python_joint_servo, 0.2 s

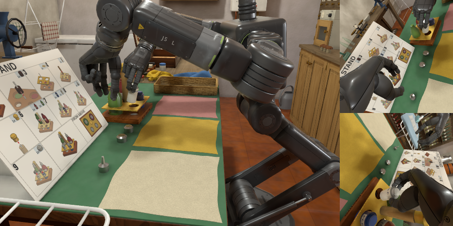R joints 114 13 -98 103 73 -50 17, 471 119 124, 35 -6 -93, 20 98 1, 26, tips 15 25 124, 24 68 126, 6 66 125, -10 43 56, -22 42 51. L joints 94 73 -61 83 109 -85 -37, 501 419 192, 0 0 -100, -64 77 0, 36, tips 15 -21 124, 23 -72 126, 6 -72 125, -10 -40 66, -21 -39 60. Torso joints 192. Base. Camera 364 1066 385, -2 -93 -36, -100 3 0
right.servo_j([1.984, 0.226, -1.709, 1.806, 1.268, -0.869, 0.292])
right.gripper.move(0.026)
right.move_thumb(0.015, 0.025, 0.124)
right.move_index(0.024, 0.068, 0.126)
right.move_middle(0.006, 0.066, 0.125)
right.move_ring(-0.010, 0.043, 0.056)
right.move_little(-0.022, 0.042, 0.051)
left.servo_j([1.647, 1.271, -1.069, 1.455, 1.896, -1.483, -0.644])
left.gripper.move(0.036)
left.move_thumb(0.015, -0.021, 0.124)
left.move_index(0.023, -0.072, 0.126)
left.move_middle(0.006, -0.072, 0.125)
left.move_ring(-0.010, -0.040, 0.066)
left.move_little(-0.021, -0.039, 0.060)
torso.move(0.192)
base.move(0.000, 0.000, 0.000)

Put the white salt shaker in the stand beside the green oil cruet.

right.servo_j([1.971, 0.227, -1.716, 1.806, 1.245, -0.861, 0.298])
right.gripper.move(0.011)
right.move_thumb(0.017, 0.042, 0.119)
right.move_index(0.022, 0.056, 0.123)
right.move_middle(0.006, 0.061, 0.123)
right.move_little(-0.021, 0.041, 0.052)
left.servo_j([1.647, 1.272, -1.069, 1.455, 1.897, -1.483, -0.644])
left.move_little(-0.020, -0.039, 0.059)
